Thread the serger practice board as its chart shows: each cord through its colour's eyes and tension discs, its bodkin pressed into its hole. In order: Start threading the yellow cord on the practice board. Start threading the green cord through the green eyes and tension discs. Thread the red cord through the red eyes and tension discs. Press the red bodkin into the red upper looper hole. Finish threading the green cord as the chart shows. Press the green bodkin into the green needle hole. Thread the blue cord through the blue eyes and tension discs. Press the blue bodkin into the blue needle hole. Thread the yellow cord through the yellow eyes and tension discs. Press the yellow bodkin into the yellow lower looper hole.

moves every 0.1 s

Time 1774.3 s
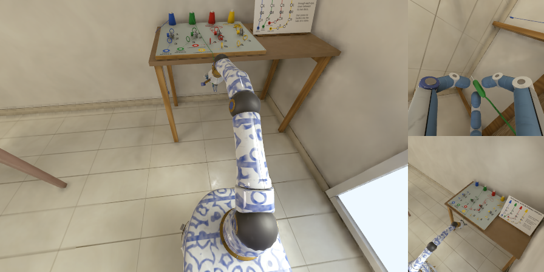C551 R516632457493579561491438578024t500480632i517510633m483510633e532579338 E494551

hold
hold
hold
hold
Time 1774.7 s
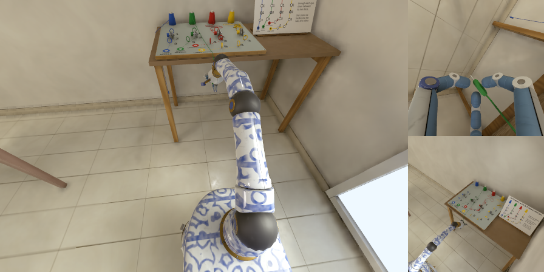C551 R516632457493579561491438578024t500480632i517510633m483510633e532579338 E494551

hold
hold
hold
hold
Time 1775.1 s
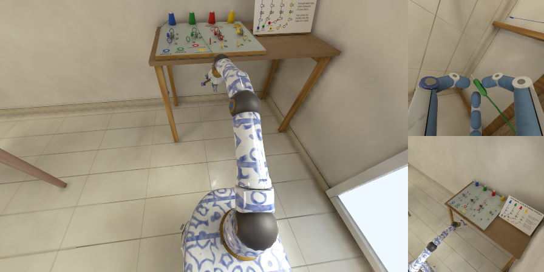C551 R516632457493579561491438578024t500480632i517510633m483510633e532579338 E494551

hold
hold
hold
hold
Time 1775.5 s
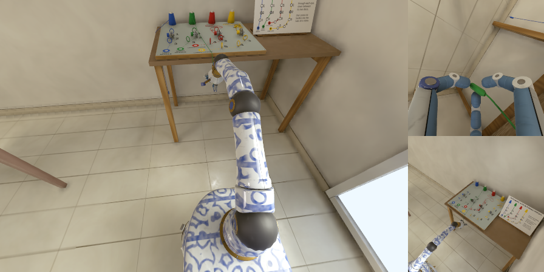C551 R516632457493579561491438578024t500480632i517510633m483510633e532579338 E494551

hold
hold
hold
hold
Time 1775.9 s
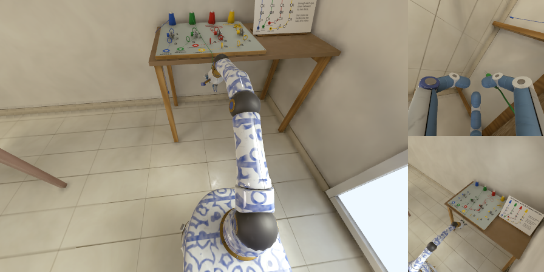C551 R516632457493579561491438578024t500480632i517510633m483510633e532579338 E494551

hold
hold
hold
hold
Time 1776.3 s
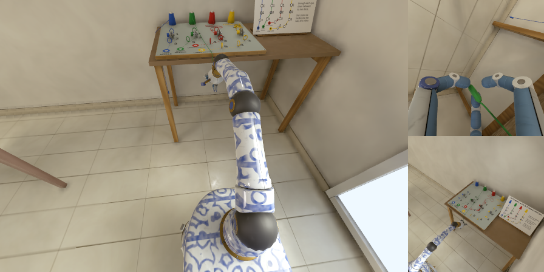C551 R516632457493579561491438578024t500480632i517510633m483510633e532579338 E494551

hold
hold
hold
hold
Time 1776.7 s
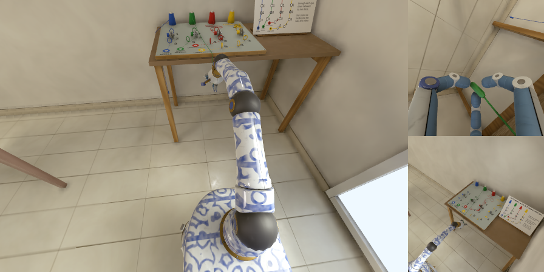C551 R516632457493579561491438578024t500480632i517510633m483510633e532579338 E494551

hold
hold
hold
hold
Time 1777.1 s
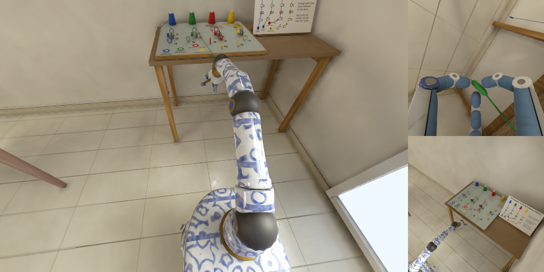C551 R516632457493579561491438578024t500480632i517510633m483510633e532579338 E494551

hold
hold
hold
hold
